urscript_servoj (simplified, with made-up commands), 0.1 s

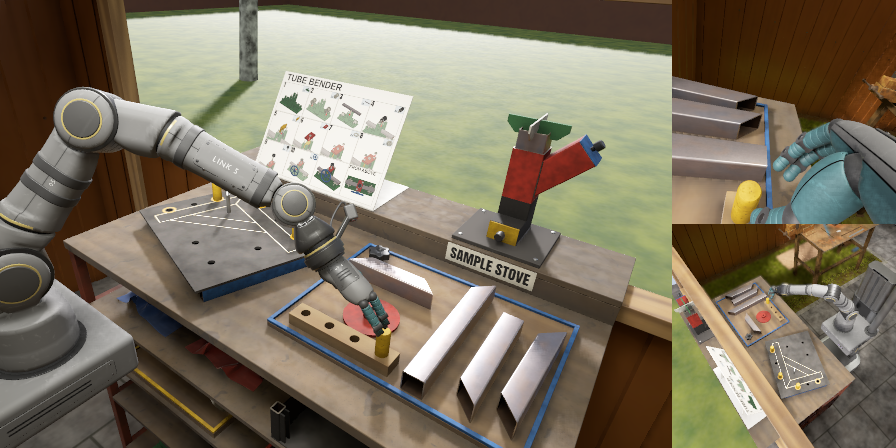R joints 14 32 -43 94 -14 28 91, 383 -455 117, 38 -20 -90, -46 -89 0, 36, tips 13 15 105, 18 64 105, 4 64 105. Torso joints 459. Base. Camera -132 -738 604, 72 50 -48, 59 -80 4
servoj([0.2522, 0.5536, -0.7482, 1.6351, -0.2479, 0.4820, 1.5818])
rq_move(140)
set_thumb([0.013, 0.015, 0.105])
set_index([0.018, 0.064, 0.105])
set_middle([0.004, 0.064, 0.105])
set_torso([0.459])
set_base([0.000, 0.000, 0.0000])

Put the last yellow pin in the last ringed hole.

servoj([0.2557, 0.5880, -0.7598, 1.6159, -0.2338, 0.4855, 1.6190])
rq_move(139)
set_base([0.000, 0.000, -0.0002])
